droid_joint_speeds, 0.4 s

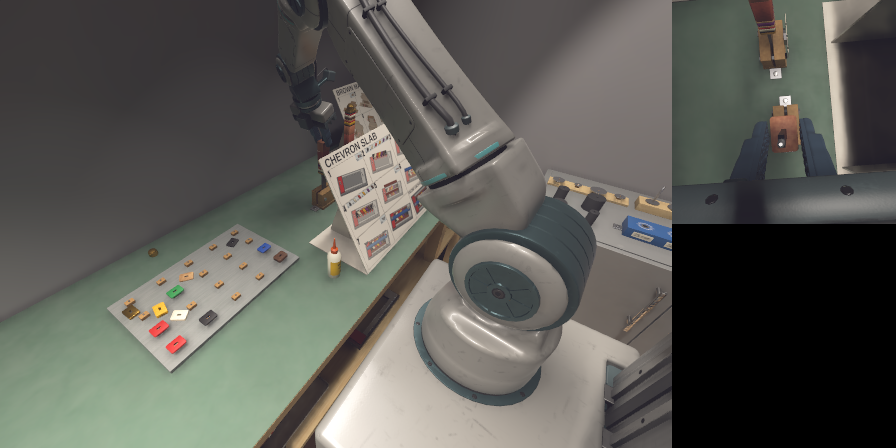R joints 5 46 -30 83 -1 45 -114, 597 -334 215, -1 -41 -91, -100 1 1, 27. Torso joints 586. Base. Camera 82 300 562, 46 -63 -62, -80 -60 1

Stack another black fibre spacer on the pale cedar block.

[-0.07, -0.05, -0.02, 0.06, -0.02, 0.01, 0.05, 0.66, 0.000, 0.000, 0.000, 0.000]
